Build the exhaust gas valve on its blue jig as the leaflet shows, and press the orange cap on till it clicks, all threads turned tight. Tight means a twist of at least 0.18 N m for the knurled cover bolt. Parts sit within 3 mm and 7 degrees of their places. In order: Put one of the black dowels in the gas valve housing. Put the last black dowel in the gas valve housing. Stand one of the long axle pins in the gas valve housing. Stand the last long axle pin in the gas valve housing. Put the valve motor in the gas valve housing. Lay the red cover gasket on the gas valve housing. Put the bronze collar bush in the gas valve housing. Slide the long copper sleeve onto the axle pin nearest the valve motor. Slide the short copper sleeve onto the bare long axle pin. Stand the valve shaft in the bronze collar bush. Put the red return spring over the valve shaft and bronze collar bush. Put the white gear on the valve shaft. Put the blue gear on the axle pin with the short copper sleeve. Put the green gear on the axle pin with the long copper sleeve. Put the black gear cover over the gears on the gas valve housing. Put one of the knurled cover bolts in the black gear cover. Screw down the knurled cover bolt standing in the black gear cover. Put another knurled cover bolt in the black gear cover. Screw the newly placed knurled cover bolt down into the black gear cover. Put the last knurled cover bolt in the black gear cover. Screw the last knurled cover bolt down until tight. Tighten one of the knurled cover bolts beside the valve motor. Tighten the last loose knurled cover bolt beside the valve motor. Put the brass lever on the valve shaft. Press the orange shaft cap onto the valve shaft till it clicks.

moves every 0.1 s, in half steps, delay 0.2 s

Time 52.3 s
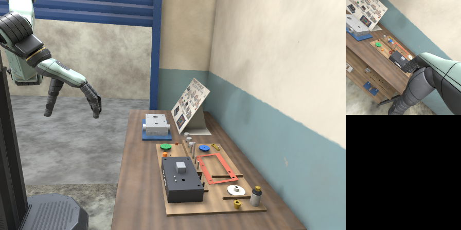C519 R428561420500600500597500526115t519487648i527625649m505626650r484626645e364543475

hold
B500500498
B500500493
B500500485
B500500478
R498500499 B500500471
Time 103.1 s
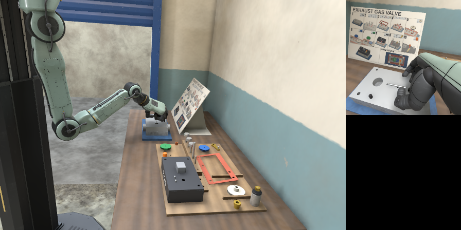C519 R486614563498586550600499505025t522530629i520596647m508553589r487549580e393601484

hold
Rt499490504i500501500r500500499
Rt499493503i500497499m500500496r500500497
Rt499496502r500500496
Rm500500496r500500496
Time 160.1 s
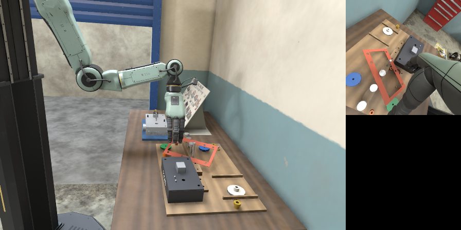C519 R512599490503594535501535406115t519481644i527631645m505632646r484632642e422546484

R492532493505542498500
R497534498504530497500
R502534505503518499500
R506530510
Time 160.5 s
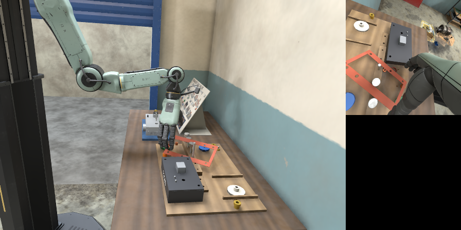C519 R511606487518592536466540415115t519481644i527631645m505632646r484632642e422546483

R505518507
R501506503
R500500500
hold
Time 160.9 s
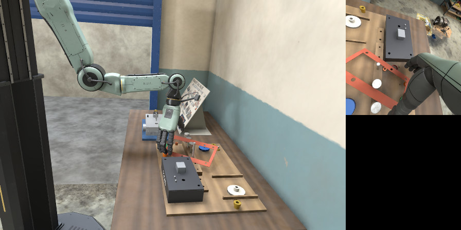C519 R512612489521591535460541418115t519481644i527631645m505632646r484632642e423546484

R500502500
R504514505498500503500
R509526509499500506500
R510528510
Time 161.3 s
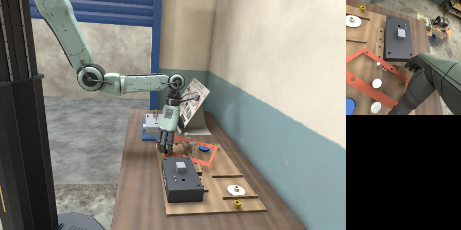C519 R512612489521591535460541418115t519481644i527631645m505632646r484632642e423546484

R505524507501498503500
R503518506
R502516505500500500500
R500510504
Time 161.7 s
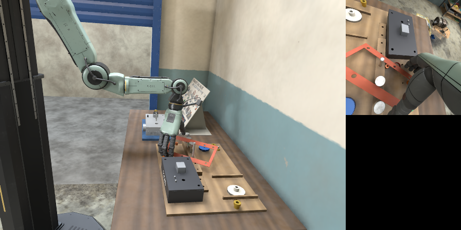C519 R514618491518592535459539418115t519481644i527631645m505632646r484632642e428544485

hold
hold
hold
Rt500504502i500497502m500497502r500497502
